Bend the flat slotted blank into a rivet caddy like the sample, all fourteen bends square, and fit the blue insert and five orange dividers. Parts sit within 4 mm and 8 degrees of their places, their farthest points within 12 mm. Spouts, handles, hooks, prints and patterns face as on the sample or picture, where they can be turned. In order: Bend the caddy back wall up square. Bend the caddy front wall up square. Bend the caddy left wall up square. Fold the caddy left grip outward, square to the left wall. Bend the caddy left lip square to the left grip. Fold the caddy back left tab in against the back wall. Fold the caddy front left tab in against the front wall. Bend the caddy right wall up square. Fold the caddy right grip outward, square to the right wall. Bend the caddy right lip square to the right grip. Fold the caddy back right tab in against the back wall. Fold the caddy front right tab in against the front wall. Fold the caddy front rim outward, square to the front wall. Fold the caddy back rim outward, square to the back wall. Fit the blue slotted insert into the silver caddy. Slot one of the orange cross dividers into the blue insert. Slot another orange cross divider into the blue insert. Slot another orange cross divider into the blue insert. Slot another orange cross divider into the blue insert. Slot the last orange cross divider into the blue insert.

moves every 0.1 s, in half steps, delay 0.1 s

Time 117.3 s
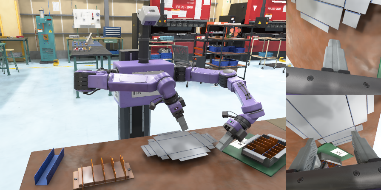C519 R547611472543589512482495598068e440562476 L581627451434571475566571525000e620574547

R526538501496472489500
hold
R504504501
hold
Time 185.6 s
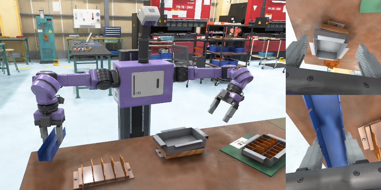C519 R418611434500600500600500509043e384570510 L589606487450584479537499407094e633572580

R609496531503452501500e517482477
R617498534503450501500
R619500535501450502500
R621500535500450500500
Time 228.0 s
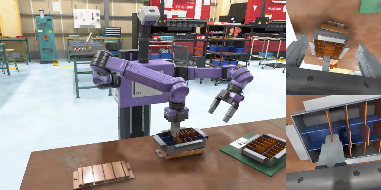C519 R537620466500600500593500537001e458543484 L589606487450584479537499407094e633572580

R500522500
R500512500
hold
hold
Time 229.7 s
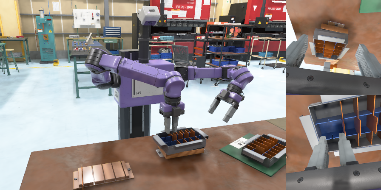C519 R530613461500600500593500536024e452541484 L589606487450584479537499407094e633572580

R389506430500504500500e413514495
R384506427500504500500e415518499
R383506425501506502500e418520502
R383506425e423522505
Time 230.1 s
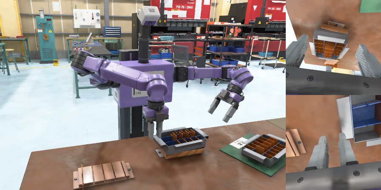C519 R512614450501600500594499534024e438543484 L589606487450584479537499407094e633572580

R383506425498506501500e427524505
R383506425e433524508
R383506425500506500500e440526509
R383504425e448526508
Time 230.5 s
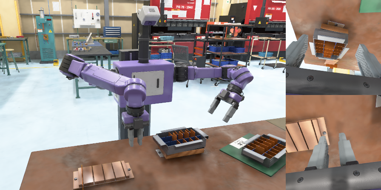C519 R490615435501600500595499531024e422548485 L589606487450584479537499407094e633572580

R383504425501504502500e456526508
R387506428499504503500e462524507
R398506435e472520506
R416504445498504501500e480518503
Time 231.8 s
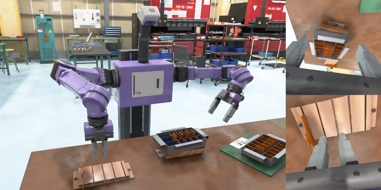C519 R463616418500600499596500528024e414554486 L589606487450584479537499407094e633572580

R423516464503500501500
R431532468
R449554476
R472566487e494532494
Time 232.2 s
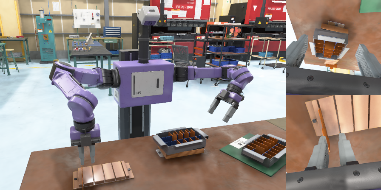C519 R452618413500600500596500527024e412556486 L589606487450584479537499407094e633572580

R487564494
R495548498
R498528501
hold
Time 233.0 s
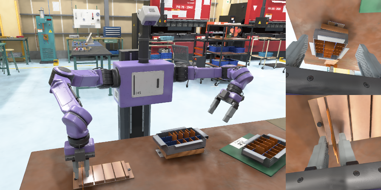C519 R448630411500600500596500527002e412561485 L589606487450584479537499407094e633572580

hold
hold
hold
R500472500
R500444500
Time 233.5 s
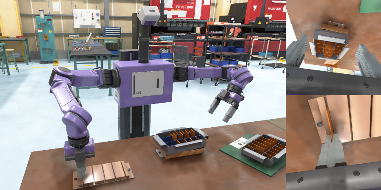C519 R448630411500600501596500527001e412561485 L589606487450584479537499407094e633572580

R501408502
R504394505e502466510
R520400514e505466509
R539420524e505470509
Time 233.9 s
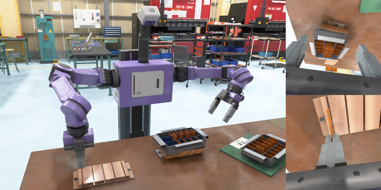C519 R449616412500600500596500527001e412556487 L589606487450584479537499407094e633572580

R566452540500498500500e506474506
R585476552500496500500
R600492564
R606498570500496500500
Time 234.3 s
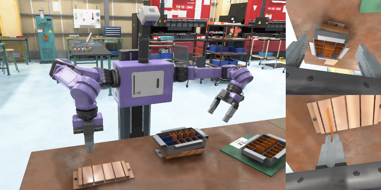C519 R460608418500600500596500529001e413551488 L589606487450584479537499407094e633572580

R611500572500496500500e526478497
R611500572502496499500e533480492
R613500572502496499500e541482489
R613500572502496499500
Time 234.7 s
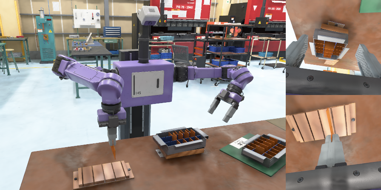C519 R478607430500600500595500531001e418547487 L589606487450584479537499407094e633572580

R611502572502496499500
R613500572500496500500
R611500572500496500500e565478491
R613500572499496498500e569482492
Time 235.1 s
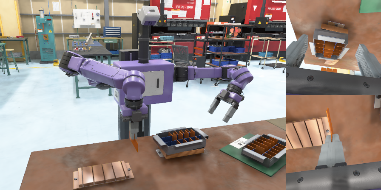C519 R497608442499600500594501533001e429542486 L589606487450584479537499407094e633572580

R612500574501496497500e572486493
R611500572501494497500e578484497
R603500567e578486499
R594502559500496500500e573490501
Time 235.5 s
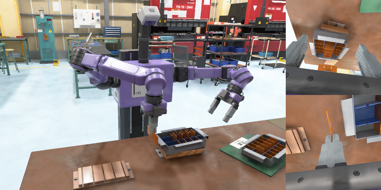C519 R514608453499600500594500535001e438540485 L589606487450584479537499407094e633572580

R575514549
R556524537500498500500
R533522522
hold
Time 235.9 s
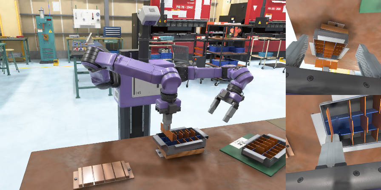C519 R529610463499600500593501537001e451539485 L589606487450584479537499407094e633572580

hold
hold
R498506501501500497500
R498514501
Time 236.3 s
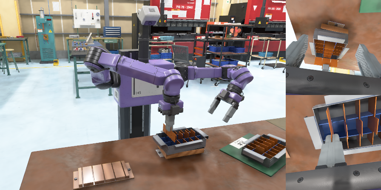C519 R530611463499600500593500537001e451540485 L589606487450584479537499407094e633572580

R497520499
R497522499
R498524501
R500526500
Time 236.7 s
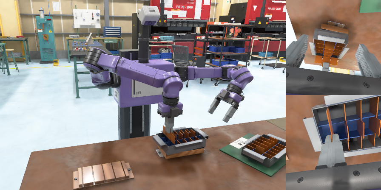C519 R530614463500600501593499537001e451541484 L589606487450584479537499407094e633572580

R500528500
R500530500
R500530500e499516492
R500530500e499518492
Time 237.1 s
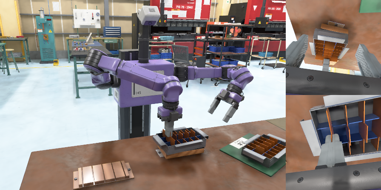C519 R530619463500600501593499537001e451543483 L589606487450584479537499407094e633572580

R500526500
R500520500
R500514500
hold
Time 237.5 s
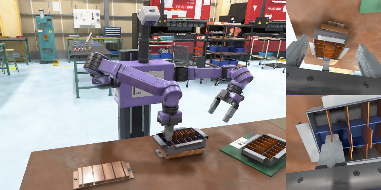C519 R530623463500600501593499537001e452545482 L589606487450584479537499407094e633572580

hold
hold
R498502501500500500500
hold
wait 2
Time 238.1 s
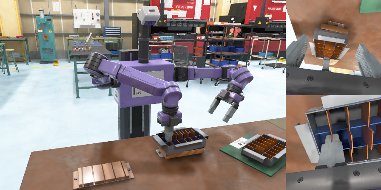C519 R530624463501600501593499537001e451545482 L589606487450584479537499407094e633572580

R500502500500500500523
hold
R500502500
hold
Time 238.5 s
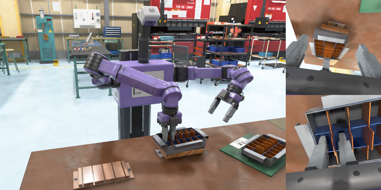C519 R530624463501600501593499537024e452545482 L589606487450584479537499407094e633572580

R500486500
R500460500
R497434499
R491420499e482470515
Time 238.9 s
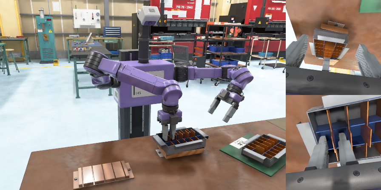C519 R530621463500600501593499537024e451544483 L589606487450584479537499407094e633572580

R475424494502500493500e457480509
R455440489508500480500e418498502
R434454483512500470540e381516501
R417462477516500462540e357534505
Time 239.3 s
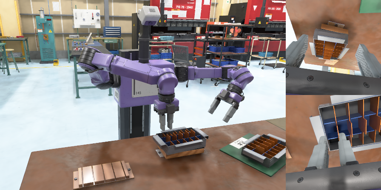C519 R524608462509599504592490537029e439541485 L589606487450584479537499407094e633572580

R413466476515500460540e359544511
R420472478515500465534e376546517
R441480485510500475500e414536516
R468488493505500485500
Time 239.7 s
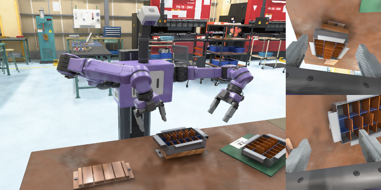C519 R510603458530595512588468535094e418548487 L589606487450584479537499407094e633572580

hold
R497498499502500499500
R500500500
hold
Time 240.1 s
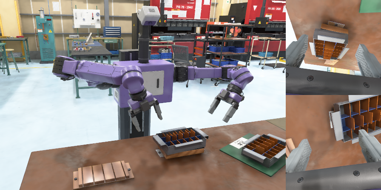C519 R509602458533594513587465535094e415549488 L589606487450584479537499407094e633572580

hold
hold
hold
hold
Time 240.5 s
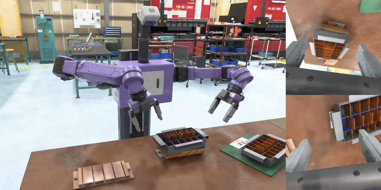C519 R509602458532594513587465535094e416549488 L589606487450584479537499407094e633572580

hold
hold
hold
hold
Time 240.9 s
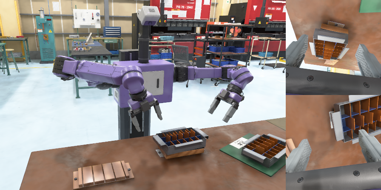C519 R509602458532594513587465534094e416549488 L589606487450584479537499407094e633572580

done
